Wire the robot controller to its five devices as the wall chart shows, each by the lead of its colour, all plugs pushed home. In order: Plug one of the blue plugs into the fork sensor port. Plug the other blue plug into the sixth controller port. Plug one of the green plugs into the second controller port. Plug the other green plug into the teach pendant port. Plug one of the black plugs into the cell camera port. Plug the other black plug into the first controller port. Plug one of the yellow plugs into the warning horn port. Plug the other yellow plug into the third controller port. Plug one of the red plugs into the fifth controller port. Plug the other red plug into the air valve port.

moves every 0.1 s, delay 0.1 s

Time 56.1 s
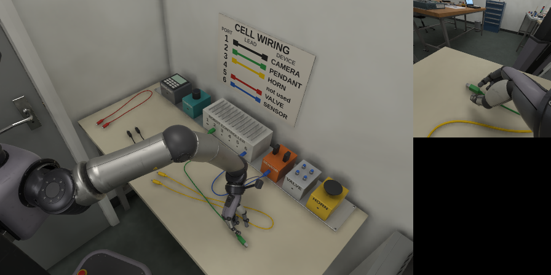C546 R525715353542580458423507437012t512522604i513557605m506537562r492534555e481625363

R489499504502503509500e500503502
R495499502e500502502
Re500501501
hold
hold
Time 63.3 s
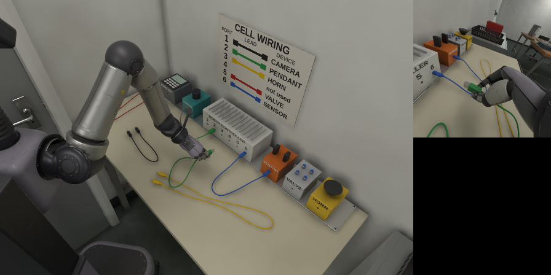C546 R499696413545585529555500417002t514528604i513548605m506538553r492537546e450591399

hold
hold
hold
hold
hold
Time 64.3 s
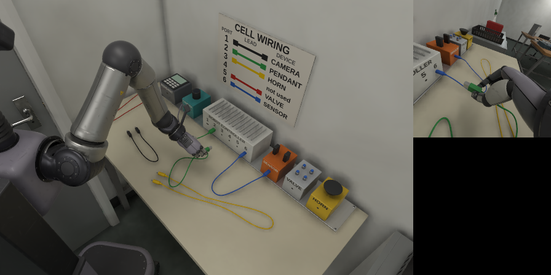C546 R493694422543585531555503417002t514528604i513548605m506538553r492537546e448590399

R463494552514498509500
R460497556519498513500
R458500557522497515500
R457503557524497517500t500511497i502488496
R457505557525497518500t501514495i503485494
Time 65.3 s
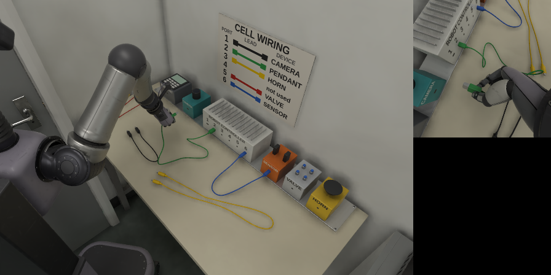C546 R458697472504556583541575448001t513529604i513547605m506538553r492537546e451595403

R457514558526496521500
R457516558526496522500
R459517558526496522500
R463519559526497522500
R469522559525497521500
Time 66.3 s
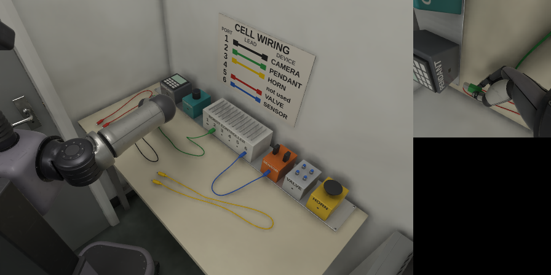C546 R436713514484500599500600500001t513529604i513547605m506538553r492537546e463645415

R503512505t503518493i504482491
Rt502511497i502488496
Rt502508498i502491497
hold
R499499500t501509497
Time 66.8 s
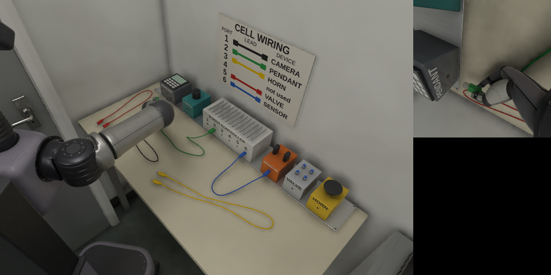C546 R436715515484500599500600500002t514528604i514548605m506538553r492537546e462649415

hold
hold
R499499499
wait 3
R503499504497498501500
R508499509495497502500
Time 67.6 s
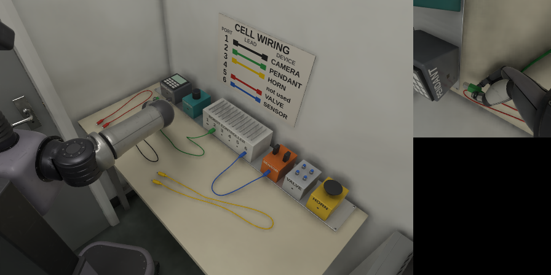C546 R437715515484500599500600500002t514528604i514548606m506538553r492537546e462648416

R511498513494497502500
R511498513
R509497510498499501500
R507497507
hold
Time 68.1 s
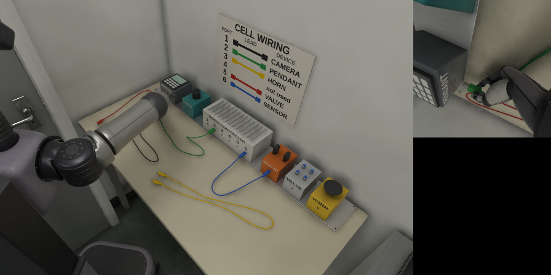C546 R441715520480505598497600494002t514528604i514548606m506538553r492537546e456644420

hold
R500499500
hold
hold
hold
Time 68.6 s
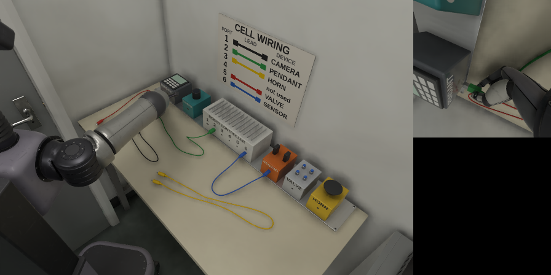C546 R442715521480505598497600494002t514528604i514548606m506538553r492537546e456644420

hold
R500499500
R502499501499500500500
R503499501
R502499502
R502499502
R503499502
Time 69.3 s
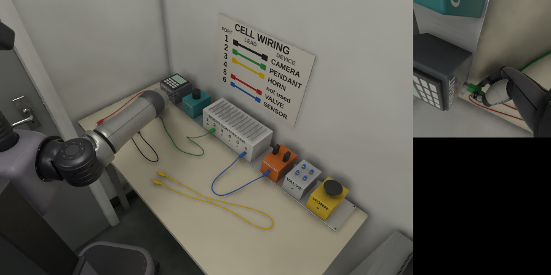C546 R443715522480506598497600493002t514528604i514548606m506538553r492537546e454644421

R503499502
R503499503
R504498504
R504498504
Rt503509497
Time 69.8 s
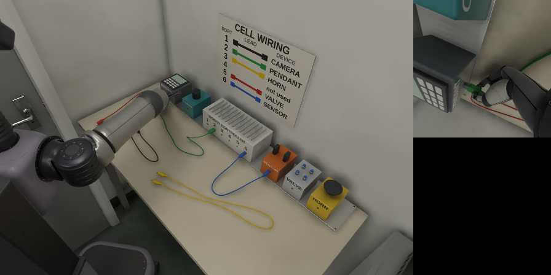C546 R445715523480506598497600493002t513528604i514548606m506538553r492537546e453645422

Rt503510497i501489496
Rt504513496i502487495
Rt503515494i502485493
Rt504517493i503482492
Rt504519492i503480490
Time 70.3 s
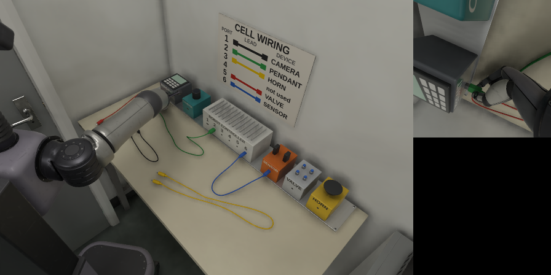C546 R445715523480506598497600493001t513529604i513548605m506538553r492537546e453645422

R501499500t504521491i504479490
R502499501
R503499502
R504498502
hold
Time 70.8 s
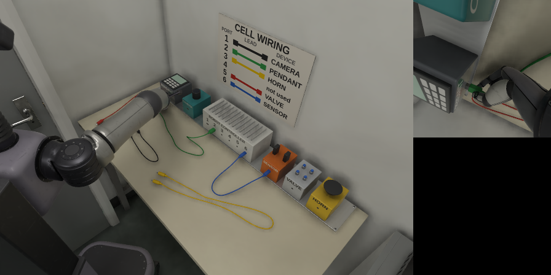C546 R446715524480506598497600493001t513529603i514548605m506538553r492537546e452645422

hold
hold
R503498502t506524489i505475487
R504498503t506526488i505473485
R506498504t506526487
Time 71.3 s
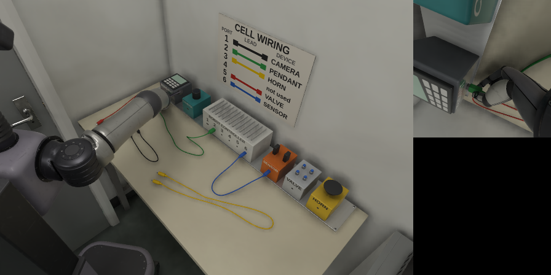C546 R446715524480507598497600493001t513529603i513548605m506538553r492537546e452645423

R507497505i506473485
R508497506
R508497506
R508497506
R507497505
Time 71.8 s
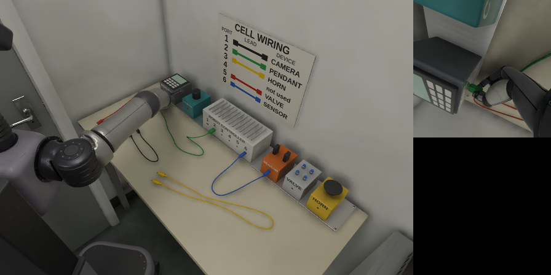C546 R447715525479507598497600492000t512530603i513548605m506538553r492537546e450646423

R507497505
R508497505
hold
hold
hold
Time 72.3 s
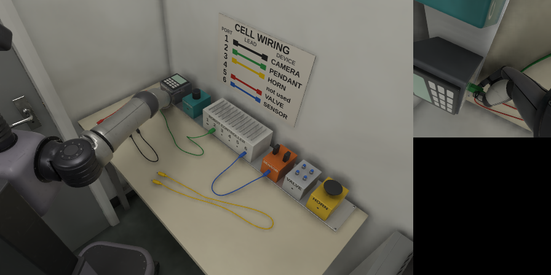C546 R447715525479507598497600492000t512531603i513548605m506538553r492537546e450646424

R505497503
R503497501
R502497499
R500497498t506519492i504478490
R500497498501501500500t501507498i501492497
Rt499499500i500501500
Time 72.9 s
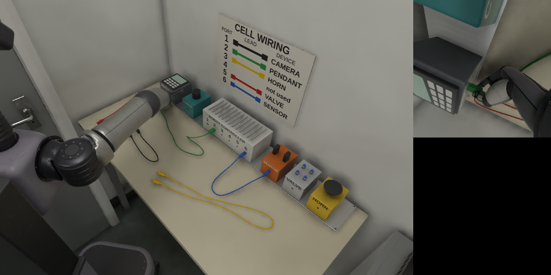C546 R447715525480507598497600493001t513530603i513549606m506538553r492537546e451645423

Rt499498500i500502500
R501498499t500497500i500502500
Rt500496500i500503500
Rt500495500i499504499m500498503r500499504
Rt500496501m500499503
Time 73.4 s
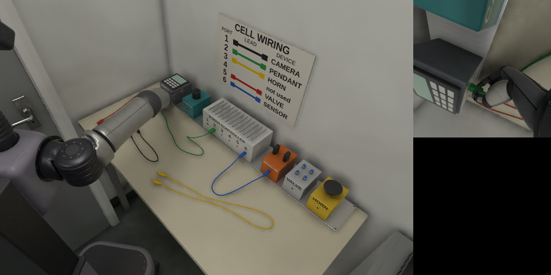C546 R448714525480506598497600493008t512525603i513555605m506537554r492536548e452645423

Rt501497501i500502500m500499506r500497506
Ri500501500r500498506
Rr500499504
Rm500500502r500500503
hold
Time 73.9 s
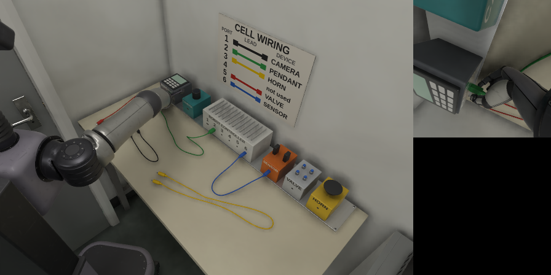C546 R448714525480506598497600493011t513522604i513557605m505536561r492534555e452645423

Rm499500502
hold
Rm500500502
hold
R500499494
R501498485499500499500
R498491476496500496500
R492479470492500490500
R486466465491501487500
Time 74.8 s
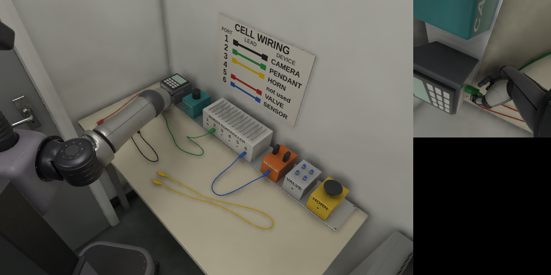C546 R448713520480509598499600491011t513522604i513557605m506536562r492534556e455637421

R480457462494502487500
R475457456498502490500
R470465449
R469474448501500497500
R471480456501500499500e510476479
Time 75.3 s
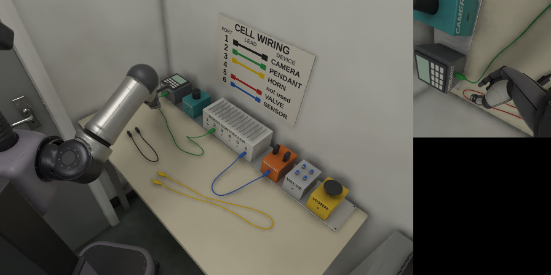C546 R437698500484517597513598485011t513522604i513557605m506536562r492534556e456613413

R478486470
R487492485
R494496494
hold
hold
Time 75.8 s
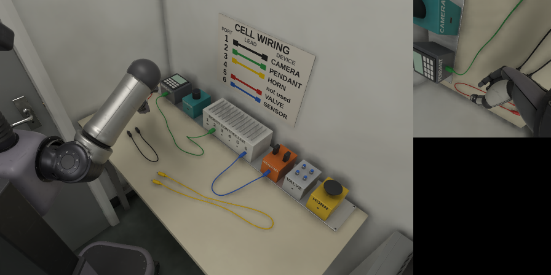C546 R432694492484517597513598485011t513522604i513557605m506536562r492534556e457609410

hold
hold
R498501499500498498500
R497503498501495494500e503504501
R495506495501491489500e505507501
R493508493501488484500e507511501
